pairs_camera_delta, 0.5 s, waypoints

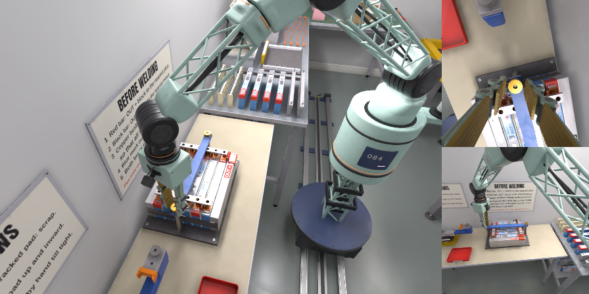R -149 187 841, 0 72 70, -81 -41 42, 40. Camera 904, 0 -72 -70

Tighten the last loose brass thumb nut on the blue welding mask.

position x=+0 y=+0 z=+0 rotation rx=+0.1 ry=-33.8 rz=-32.9
